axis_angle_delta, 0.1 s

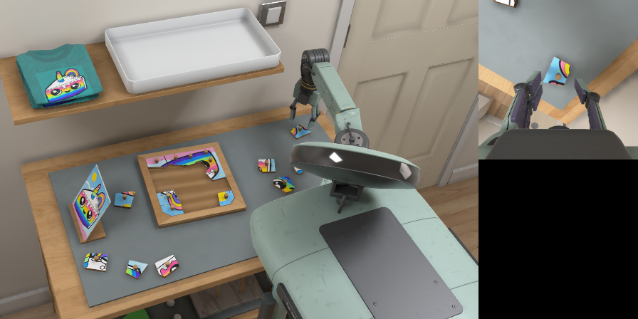R 818 -333 67, 0 0 -100, 80 60 0, 60. Base. Camera -505 615 1463, 62 -34 -71, -40 -91 9

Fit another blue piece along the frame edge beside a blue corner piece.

position: 0.0 0.0 -0.5
